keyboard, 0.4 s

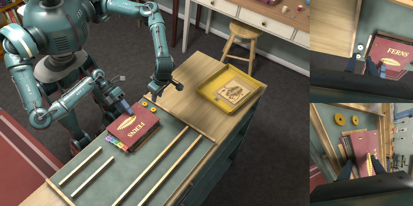R -126 1023 806, 61 62 -50, 48 -79 -39, 54. L 7 948 836, -13 99 11, -64 0 -77, 29. Base. Camera 1085, 0 76 65, 100 0 0

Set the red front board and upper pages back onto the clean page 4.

R> a13 r14 w12
